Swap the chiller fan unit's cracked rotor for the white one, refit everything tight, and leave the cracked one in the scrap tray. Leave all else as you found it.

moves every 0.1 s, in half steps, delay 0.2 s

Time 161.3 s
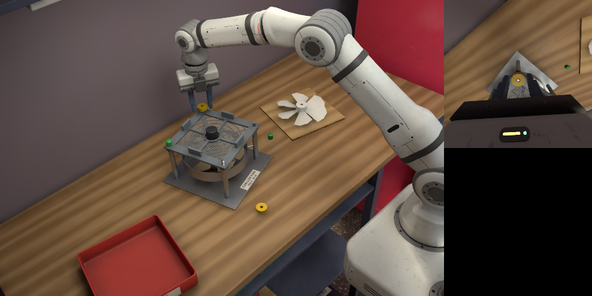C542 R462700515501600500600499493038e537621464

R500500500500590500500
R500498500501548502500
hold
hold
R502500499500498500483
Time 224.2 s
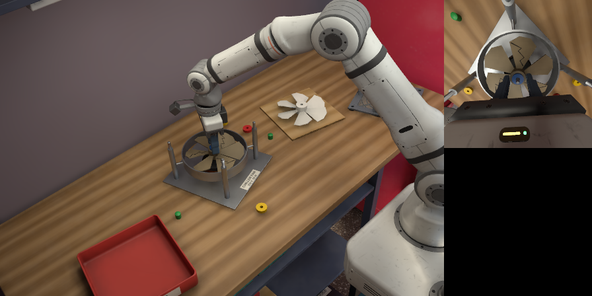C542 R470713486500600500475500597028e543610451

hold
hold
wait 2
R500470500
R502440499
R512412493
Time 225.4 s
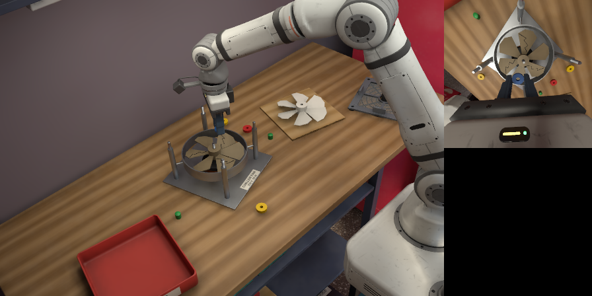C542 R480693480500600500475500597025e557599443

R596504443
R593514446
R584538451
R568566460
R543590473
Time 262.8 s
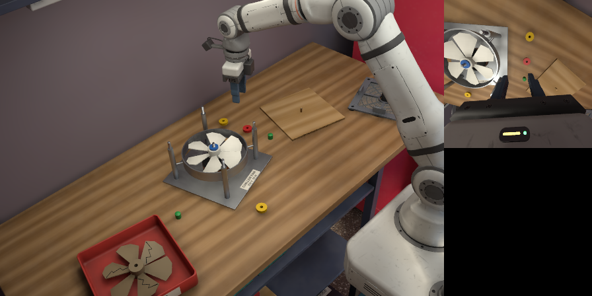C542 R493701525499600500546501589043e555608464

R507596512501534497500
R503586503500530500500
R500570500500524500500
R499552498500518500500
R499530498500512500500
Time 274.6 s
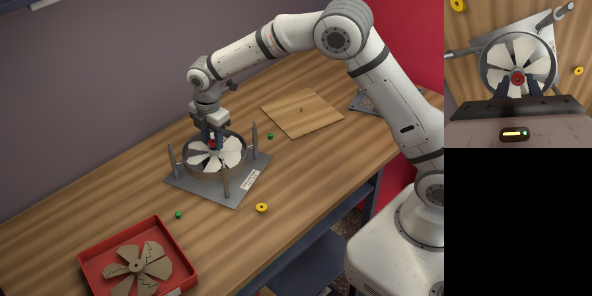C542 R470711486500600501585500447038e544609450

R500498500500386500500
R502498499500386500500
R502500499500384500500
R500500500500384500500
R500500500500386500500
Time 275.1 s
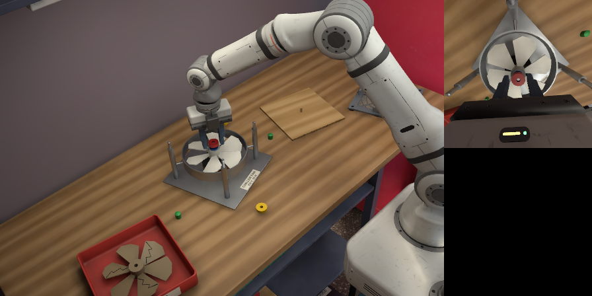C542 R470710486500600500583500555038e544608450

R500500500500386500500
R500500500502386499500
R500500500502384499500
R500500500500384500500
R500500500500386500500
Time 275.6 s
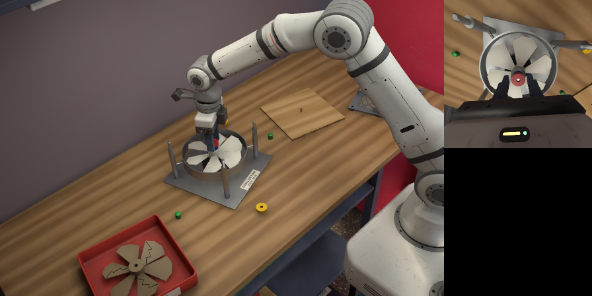C542 R470711486500600500506500600038e544609450

R500500500500386500500
R500498500500386500500
R500498500500392500500
R500500500500430500500
hold
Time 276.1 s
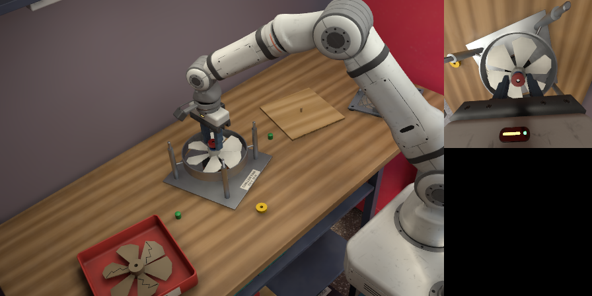C542 R470710486500600500413500549038e544609450

hold
R502498499500500500483
hold
hold
hold
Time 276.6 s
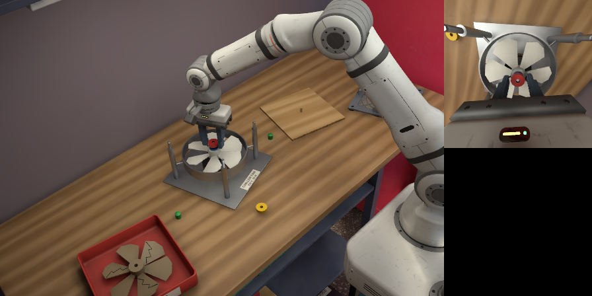C542 R470710486500600500407500538032e544609450

R500500500500508500500
R500500500500546500500
R500500500500588500490
R500500500500610500500
R500500500500614500500
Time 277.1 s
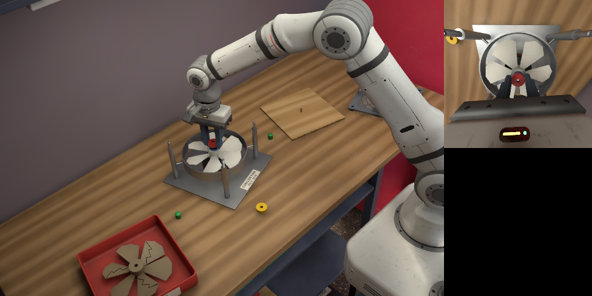C542 R470710486500600500424500565028e544609450

R502500499500616500500
R502500499500616500500
R502500499500614500500
R502500499500614500500
R502500499500616500500
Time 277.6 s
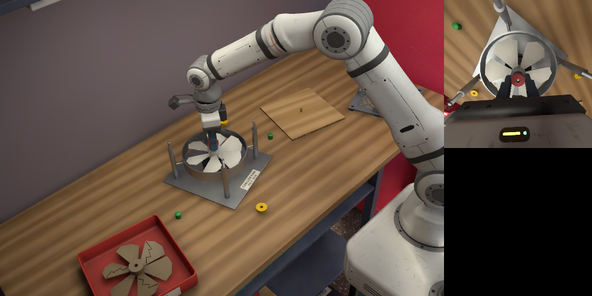C542 R470711486500600500516500599028e544609450

R501500497500616500500
R501500497500614500500
R501500497500614500500
R501500497500616500500
R501500497498616501500
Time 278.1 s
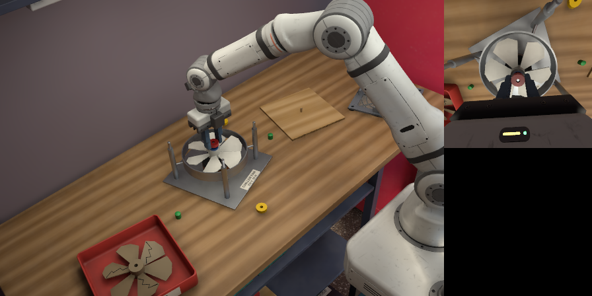C542 R470711486500600501593500537028e544609450

R501500497498614501500
R499500496498614501500
R499500496498614501500
R499500496498616501500
R499500496498616501500
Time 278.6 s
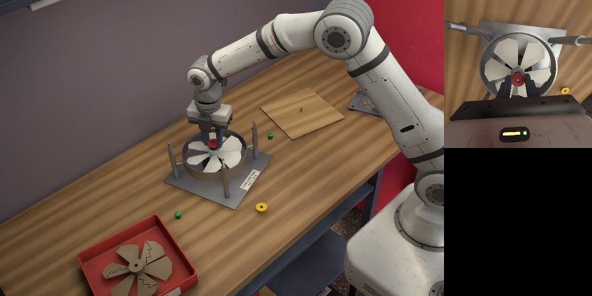C542 R470711486500600501579500439028e544609450

R499500498498614501500
R499500498500614500500
R497500499500608500500
R497500499498570501500
hold
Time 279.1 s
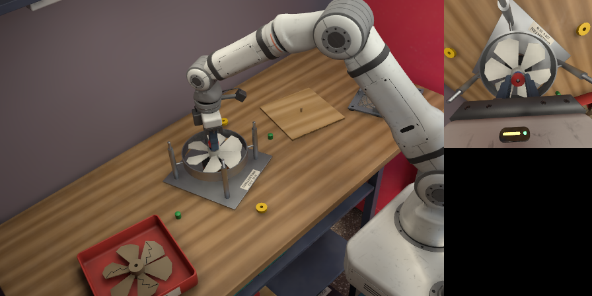C542 R470711486500600500490500401028e544609450

R497500499500504500500
hold
hold
R500500500500500500500
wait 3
R500500500500500500510
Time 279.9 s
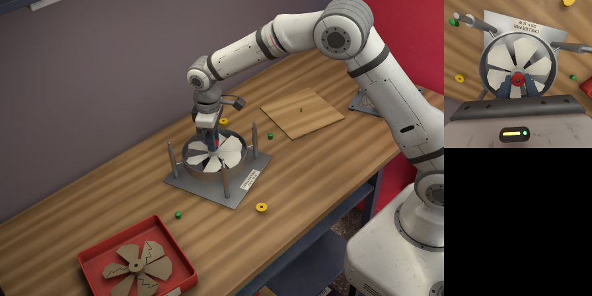C542 R470711486501600501477501403028e544609450

hold
hold
hold
R500500500500496500500
R499500498498462501500
R499500498498418501500
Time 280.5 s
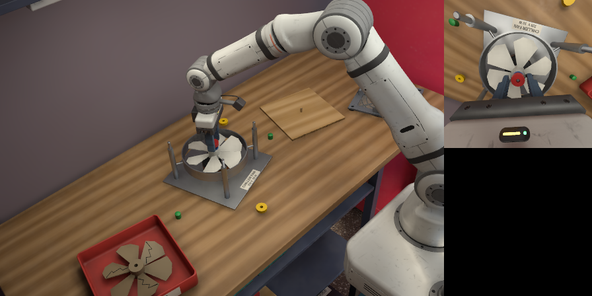C542 R470711486501600501478501402038e544609450

R500498500500392500500
R500498500500386500500
R500500500500386500500
R500500500500386500500
R500500500500386500500
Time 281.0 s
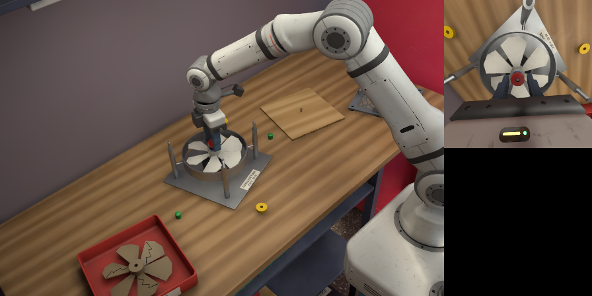C542 R470711486500600500562500421038e544609450

R500500500500384500500
R500500500500384500500
R500500500500386500500
R500498500500386500500
R500498500500386500500
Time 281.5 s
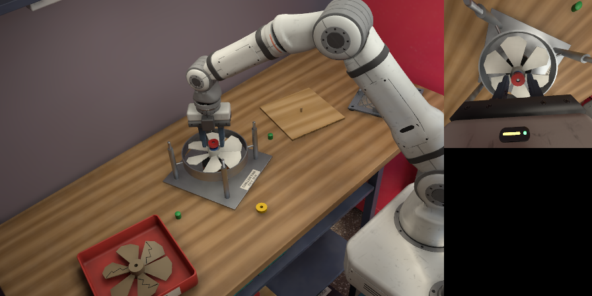C542 R470711486500600500597500523038e544609450

R500500500500384500500
R500500500500384500500
R500500500500386500500
R502500499500386500500
R502500499500386500500
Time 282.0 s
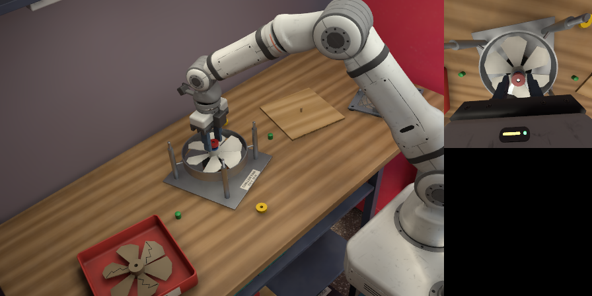C542 R470711486500600500540500592038e544609450

R500500500500386500500
R500498500500384500500
R500500500500384500500
R500498500501386502500
R500500500501388502500
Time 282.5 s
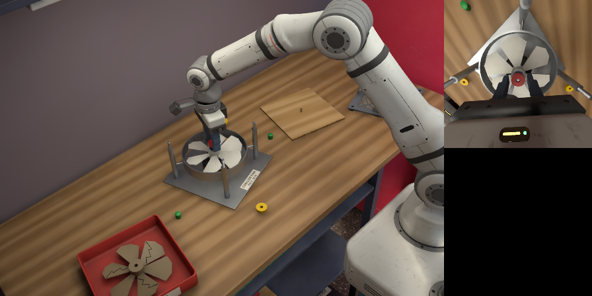C542 R470711486500600500433500574038e544609450

R500500500502422499500
R500500500502466499500
hold
R502498499500500500483
hold
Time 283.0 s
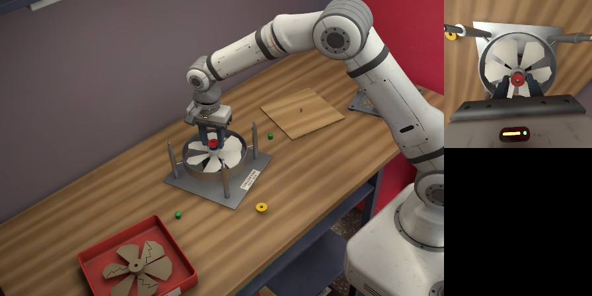C542 R470711486500600500407500538038e544609450

hold
R500500500
hold
hold
R500500500500504500492
R500500500500538500500
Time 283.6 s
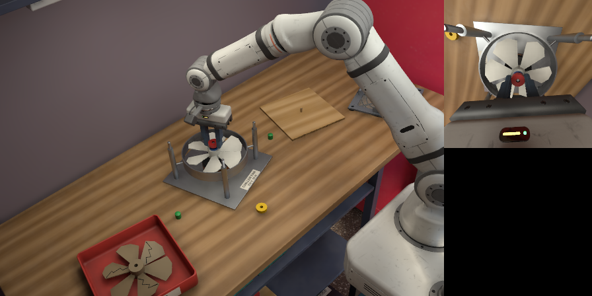C542 R470711486500600500407500538027e544609450

R500500500500580500500
R500500500500606500500
R500500500498614501500
R500500500500616500500
R502500499500616500500
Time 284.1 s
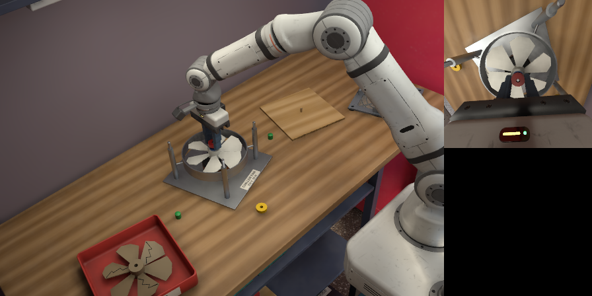C542 R470711486500600500452500588027e544609450

R502500499500614500500
R502500499500614500500
R501500497500616500500
R501500497500616500500
R501500497500614500500
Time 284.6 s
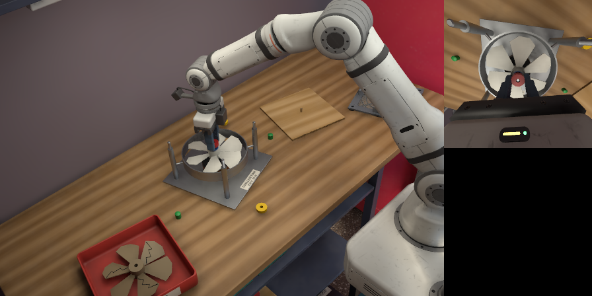C542 R470711486500600500551500586027e544609450

R501500497500614500500
R501500497500616500500
R501500497500616500500
R499500498500614500500
R499500498500614500500
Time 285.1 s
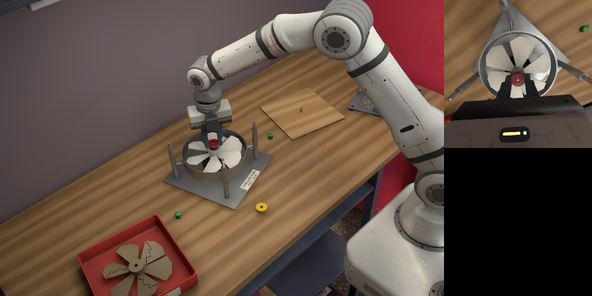C542 R470711486500600500600500500027e544609450

R499500498500614500500
R499500498500616500500
R499500498500616500500
R499500498498614501500
R499500498498614501500
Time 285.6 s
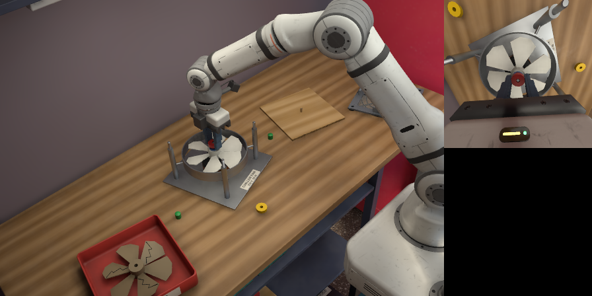C542 R470711486500600501542501409027e544609450

R499500498498612501500
R499500498500578500500
R499500498500534500500
hold
hold
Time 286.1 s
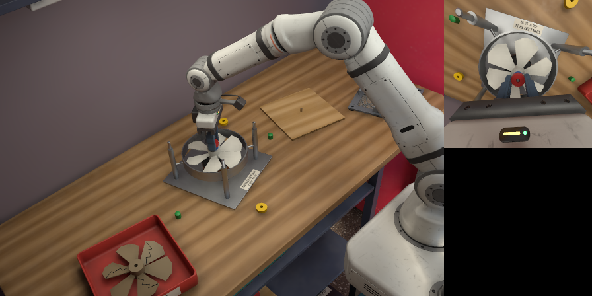C542 R470711486500600501478501402027e544609450

R499500498498500501511
hold
hold
R500500500
R501500502500496500500
R500500500500462500500
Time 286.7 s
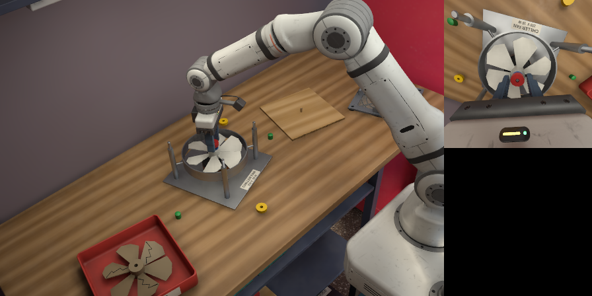C542 R470711486500600500477500403038e544609450

R500500500500420500500
R500498500500394500500
R500498500500386500500
R500500500500384500500
R500500500500384500500
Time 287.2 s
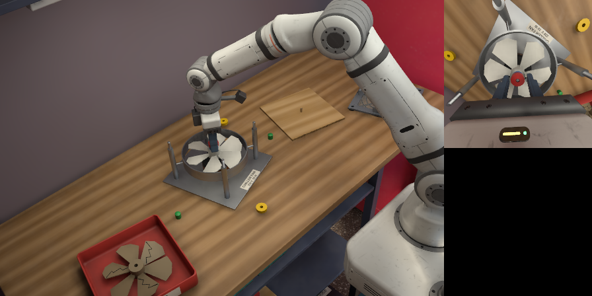C542 R470711486500600500544500410038e544609450

R500500500500386500500
R500498500500386500500
R500500500500386500500
R500500500500386500500
R502500499500386500500
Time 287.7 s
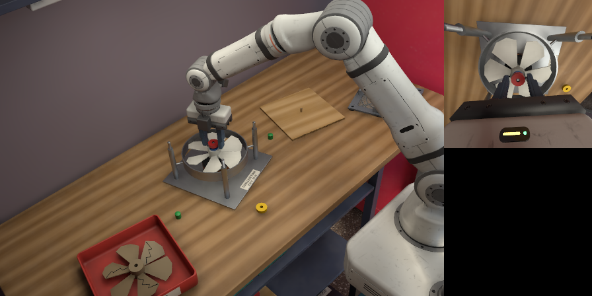C542 R470711486500600500600500492038e544609450

R502498499500386500500
R500498500500384500500
R500500500500384500500
R500500500500386500500
R500500500500386500500
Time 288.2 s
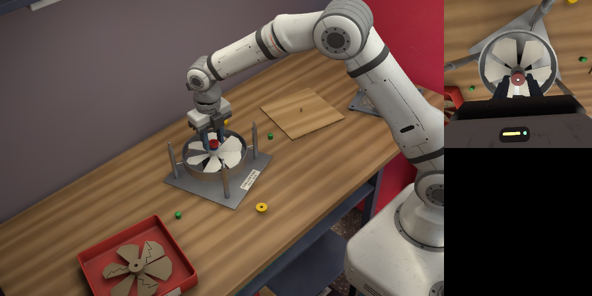C542 R470711486500600500558500582038e544609450

R500500500500386500500
R500500500500386500500
R500500500500386500500
R500500500500384500500
R500500500500384500500
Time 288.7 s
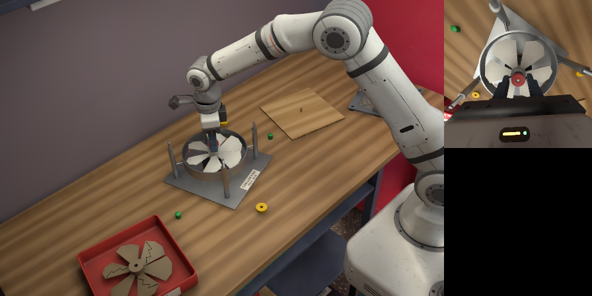C542 R470711486500600500470500595038e544609450

R500498500501386502500
R502498499501386502500
R502498499500388500500
R500500500500422500500
R500500500500466500500
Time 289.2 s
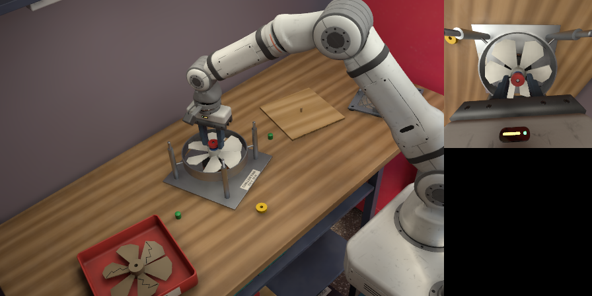C542 R470711486500600500401500513038e544609450

R500500500
R500500500500500500479
hold
hold
hold
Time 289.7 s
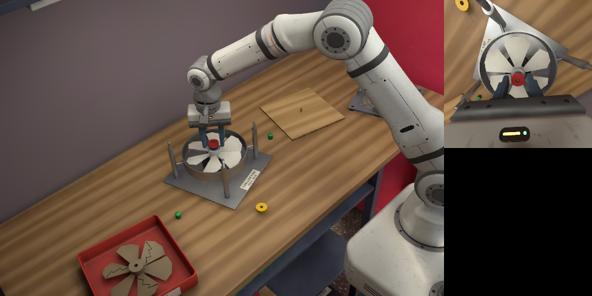C542 R470711486500600500400500498034e544609450

hold
hold
R500498500500504500500
R500498500500536500500
R500500500500578500500
R500500500500602500500
